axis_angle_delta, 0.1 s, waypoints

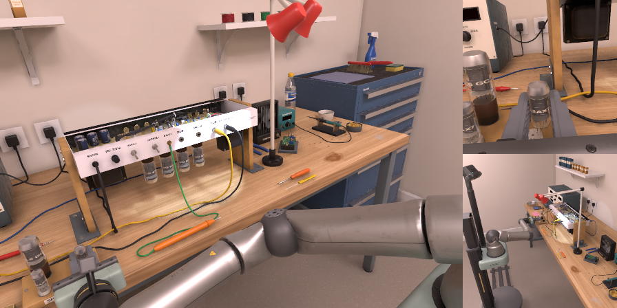R 582 509 866, 100 0 0, 0 -100 0, 20. Base. Camera 10 489 1291, 76 -50 -42, -57 -82 -6

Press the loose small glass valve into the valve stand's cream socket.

position: 0.6 1.1 -0.7; rotation: -0.18 0.98 -0.03 0.5; gripper: 0.0
base: 0.0 0.0 0.0
